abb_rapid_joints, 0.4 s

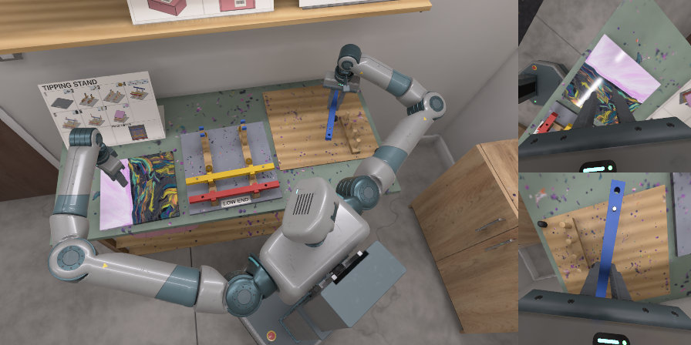R joints 118 84 -96 116 -77 109 -95, 422 -518 169, -1 0 -100, 79 62 -1, 23. L joints 114 45 -104 84 106 -95 -32, 659 335 184, 0 0 -100, 94 34 0, 36. Torso joints 606. Base. Camera -43 283 1228, 35 -30 -89, -63 -77 1
T_ROB_R: MoveAbsJ [118.4,84.3,-95.7,115.5,-77.4,109.2,-94.8], vmax, fine, tool0;
T_ROB_R: g_MoveTo 23.2;
T_ROB_L: MoveAbsJ [113.9,44.5,-103.9,83.9,106.3,-95.0,-32.3], vmax, fine, tool0;
T_ROB_L: g_MoveTo 36.4;
Set_torso [605.6];
Set_base [0.0,0.0,0.0];

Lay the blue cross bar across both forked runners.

T_ROB_R: MoveAbsJ [117.4,70.9,-95.9,116.4,-72.8,103.7,-65.7], vmax, fine, tool0;
T_ROB_R: g_MoveTo 0.2;
T_ROB_L: MoveAbsJ [113.9,44.6,-103.8,84.0,106.3,-95.0,-32.3], vmax, fine, tool0;
